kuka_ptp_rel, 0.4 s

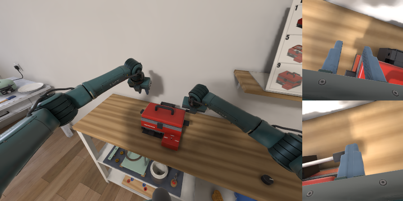R joints 64 28 -63 82 -142 85 63, 625 -189 96, 48 -15 -86, -30 -95 -1, 0. L joints 80 16 -70 61 -121 74 30, 684 92 176, 49 -12 -87, -21 -98 2, 36. Torso joints 438. Base. Head 4 36. Camera 117 6 522, 81 6 -58, 7 -100 0

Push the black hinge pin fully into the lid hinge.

R: PTP_REL {A1 0.56, A2 -1.45, A3 -0.24, A4 -1.06, A5 -0.23, A6 0.36, A7 0.29}
R: GRIP(0.4)
